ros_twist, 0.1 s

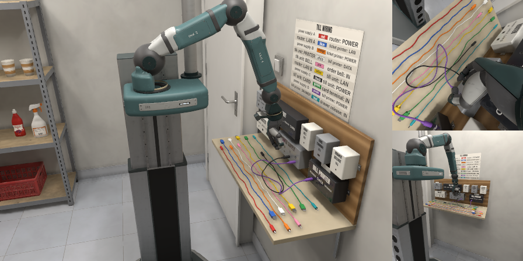R 140 501 1022, 62 19 -76, -79 13 -60, 10, tips 18 29 107, 18 64 108, 6 43 74. Base. Camera 1239 -66 1664, -89 17 -41, 21 98 -3

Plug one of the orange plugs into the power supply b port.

twist: {linear: {x: 0.066, y: -0.022, z: -0.021}, angular: {x: 0.12, y: 0.01, z: -0.26}}
gripper: {position: 0.010}
thumb: {thumb_x: 0.000, thumb_y: 0.000, thumb_z: 0.000}
index: {index_x: 0.000, index_y: 0.000, index_z: 0.000}
middle: {middle_x: 0.000, middle_y: 0.000, middle_z: 0.000}
cmd_vel: {linear: {x: 0.000, y: 0.000}, angular: {z: 0.00}}
